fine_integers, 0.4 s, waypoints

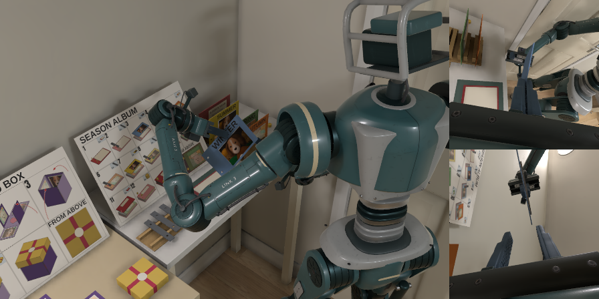R 360 194 155, 6 69 72, -90 -27 34, 42. L 332 333 241, 6 -84 -53, -90 -28 34, 1. Base. Camera -867 652 1155, 76 -20 -62, -26 -96 0
35958,19434,15488,-4229,8001,18731,4239,33156,33311,24136,19035,-11468,7049,73,0,0,0

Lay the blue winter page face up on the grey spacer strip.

34715,21833,18705,-4196,7956,18914,1839,33154,33317,24126,19038,-11462,7041,0,-5,1,1
